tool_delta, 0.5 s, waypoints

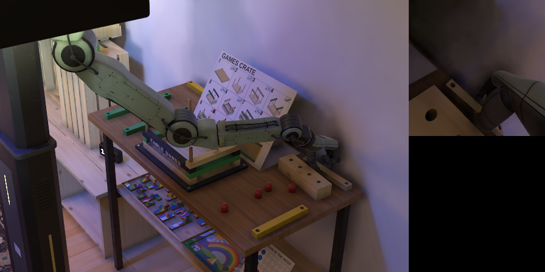R 410 1265 1861, 21 98 -5, 80 -14 58, 17, tips 20 31 149, 20 82 150, 8 52 90, -13 48 79. Base. Camera 1289, 0 52 85, 100 0 0

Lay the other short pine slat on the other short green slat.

R501489503515500497501t500499500i499500500m500500500r500500500 B500500500
